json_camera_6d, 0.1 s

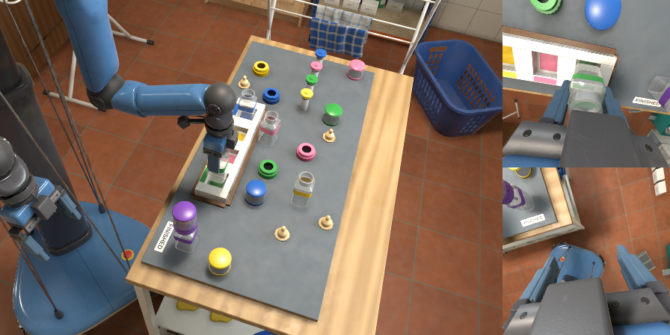R -395 135 952, 23 68 69, -39 72 -57, 94. L -88 -20 1236, -8 60 80, -30 75 -59, 49. Base. Camera 1950, 7 -60 -80
{"right": {"position": [-0.395, 0.135, 0.952], "rotation": [0.890, 0.142, -0.433, -0.394, 0.718, -0.574], "gripper": 0.094}, "left": {"position": [-0.088, -0.020, 1.236], "rotation": [0.952, 0.283, -0.121, -0.297, 0.749, -0.593], "gripper": 0.049}, "base": [0.000, 0.000, 0.000]}

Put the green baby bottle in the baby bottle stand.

{"right": {"position": [-0.395, 0.135, 0.952], "rotation": [0.890, 0.142, -0.433, -0.394, 0.718, -0.574], "gripper": 0.094}, "left": {"position": [-0.088, -0.018, 1.239], "rotation": [0.952, 0.283, -0.120, -0.297, 0.749, -0.593], "gripper": 0.041}, "base": [0.000, 0.000, 0.000]}
